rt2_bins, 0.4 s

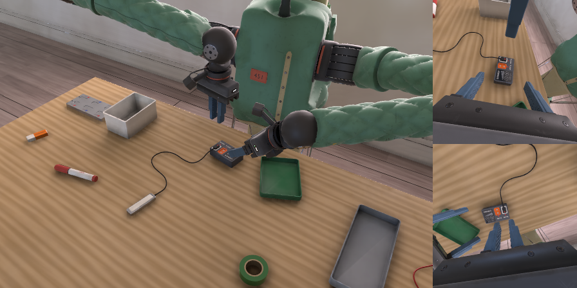R 505 -67 987, 0 -1 -100, -37 -93 1, 18. L 537 28 935, -30 -69 -66, -91 40 -1, 86. Camera 1246 217 1541, -72 -28 -64, -37 93 1

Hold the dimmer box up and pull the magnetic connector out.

0 128 129 126 128 128 128 213 121 117 114 127 130 132 56
